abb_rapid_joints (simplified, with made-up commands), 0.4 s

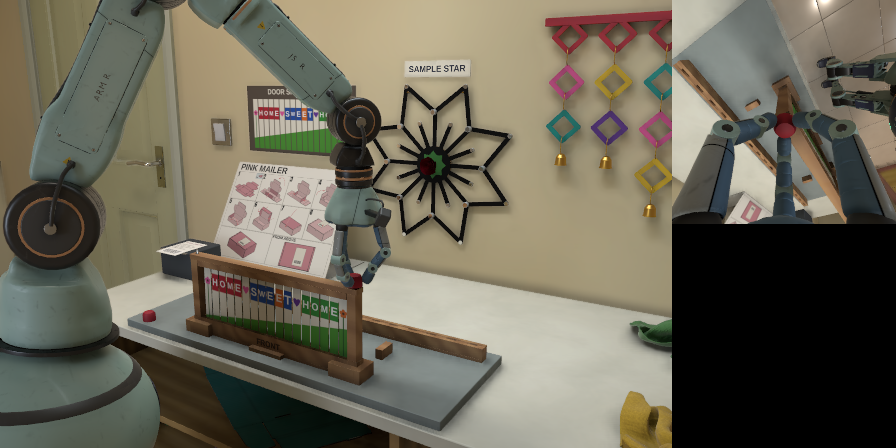R joints 31 13 115 5 45 -164, 353 -218 200, 0 -1 -100, -64 77 0, 23, tips 0 -18 147, 17 10 146, -17 10 146. Torso joints 283. Base. Camera -364 -849 522, 71 66 -24, 68 -73 -2
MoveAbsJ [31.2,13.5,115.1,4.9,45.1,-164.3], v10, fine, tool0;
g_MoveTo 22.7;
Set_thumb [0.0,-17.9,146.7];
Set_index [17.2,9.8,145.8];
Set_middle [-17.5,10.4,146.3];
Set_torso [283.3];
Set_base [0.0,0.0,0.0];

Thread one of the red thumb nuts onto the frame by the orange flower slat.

MoveAbsJ [31.0,13.5,115.5,4.9,44.8,-141.7], v10, fine, tool0;
g_MoveTo 7.5;
Set_thumb [0.0,-12.7,144.6];
Set_index [11.5,6.9,143.4];
Set_middle [-10.8,5.9,143.5];
Set_base [-0.1,-0.2,0.0];
